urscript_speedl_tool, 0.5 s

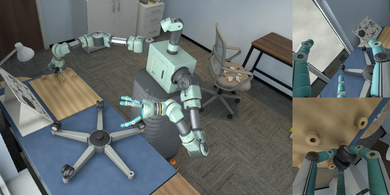R -539 1101 1460, -25 93 28, -62 -38 69, 39, tips 0 -20 145, 28 15 146, -28 15 146. L -12 805 812, -100 8 -5, -5 4 100, 142, tips 0 82 147, 71 -41 147, -71 -41 147. Base. Camera 1172, 8 66 75, 99 -12 0

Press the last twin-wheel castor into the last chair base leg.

speedl(in_tool([0.000, 0.011, -0.031, 0.00, 0.00, -0.01]), a=5) # right
rq_move(211) # right
set_thumb([0.000, -0.002, 0.001]) # right
set_index([0.000, 0.000, 0.000]) # right
set_middle([0.000, 0.000, 0.000]) # right
speedl(in_tool([0.000, 0.000, 0.000, 0.00, 0.00, 0.00]), a=5) # left
rq_move(0) # left
set_thumb([0.000, 0.000, 0.000]) # left
set_index([0.000, 0.000, 0.000]) # left
set_middle([0.000, 0.000, 0.000]) # left
set_base([0.000, 0.000, 0.000])
